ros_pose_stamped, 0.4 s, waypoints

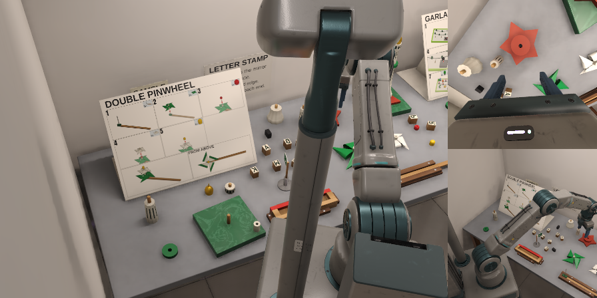R 689 118 113, -1 -1 -100, -3 -100 1, 74. Camera -606 160 1116, 70 16 -70, 22 -98 -1
pose: {position: {x: 0.6886, y: 0.1177, z: 0.1132}, orientation: {x: 1.000, y: -0.013, z: -0.004, w: 0.003}}
gripper: {position: 0.0740}

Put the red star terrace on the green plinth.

pose: {position: {x: 0.7510, y: 0.1184, z: 0.0676}, orientation: {x: 1.000, y: -0.013, z: 0.000, w: 0.003}}
